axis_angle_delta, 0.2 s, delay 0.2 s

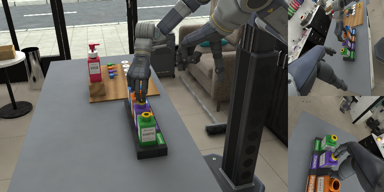R 462 163 156, 1 2 -100, 48 88 3, 45, tips 15 16 124, 24 76 125, 6 77 125, -10 40 66, -22 39 60. L 380 447 351, 0 0 -100, -48 87 0, 96, tips 15 12 123, 23 -106 124, 6 -106 125, -10 -40 66, -21 -39 60. Base. Camera 683 1043 627, -22 -86 -46, -96 26 -3

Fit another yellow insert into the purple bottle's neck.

right position: 0.0 -0.5 1.1; rotation: -0.88 0.45 -0.13 1.5; gripper: 5.2; thumb: 0.0 -0.2 0.0; index: 0.0 0.5 0.0; middle: 0.0 0.4 0.1; ring: 0.0 0.0 0.0; little: 0.0 0.0 0.0
left position: 0.1 0.0 0.0; rotation: 0.64 0.75 0.19 0.1; thumb: 0.0 0.0 0.0; index: -0.1 0.0 0.0; middle: 0.0 0.0 0.0; ring: 0.0 0.0 0.0; little: 0.1 0.0 0.0
base: 0.0 0.0 0.0
